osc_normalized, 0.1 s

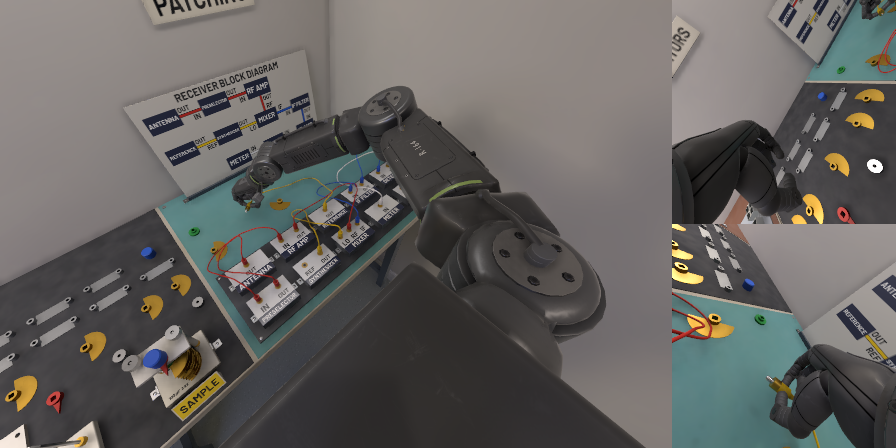R 627 -177 899, 1 0 -100, 83 55 1, 1, tips 15 29 89, 15 47 92, 5 38 53, -8 35 47, -18 35 43. L 497 290 1054, 5 16 -99, -97 26 -1, 12, tips 14 -22 90, 14 -57 92, 5 -36 62, -8 -34 55, -18 -33 49. Base. Head -42 53. Camera 110 -49 1443, 44 -40 -80, -67 -74 0

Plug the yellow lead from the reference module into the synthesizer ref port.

[0.011, -0.029, 0.110, 0.004, -0.165, 0.012, 1.00, 0.000, 0.000, 0.000, 0.000, 0.000, 0.000, 0.000, 0.000, 0.000, 0.000, 0.000, 0.000, 0.000, 0.000, 0.000, 0.000, 0.000, 0.000, 0.000, 0.000, 0.000, 0.69, 0.000, 0.000, 0.000, 0.000, 0.000, 0.000, 0.000, 0.000, 0.000, 0.000, 0.000, 0.000, 0.000, 0.000, 0.000, 0.000, 0.000, 0.000, 0.000, 0.000]
